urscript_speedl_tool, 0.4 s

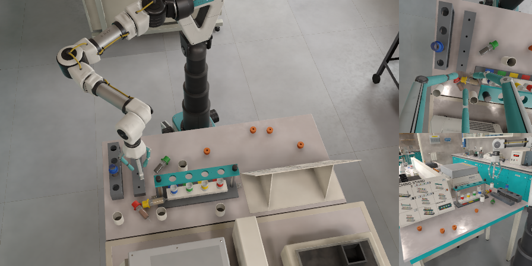R -228 1434 785, 0 100 -1, 98 0 -19, 44, tips 0 -28 199, 24 14 200, -24 14 199. Base. Camera 1624, 1 83 56, 100 -1 0

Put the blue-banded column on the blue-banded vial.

speedl(in_tool([0.043, -0.208, 0.020, 0.01, 0.03, 0.07]), a=5)
rq_move(191)
set_thumb([0.000, 0.000, 0.000])
set_index([0.000, 0.000, 0.000])
set_middle([0.000, 0.000, 0.000])
set_base([0.000, 0.000, 0.000])
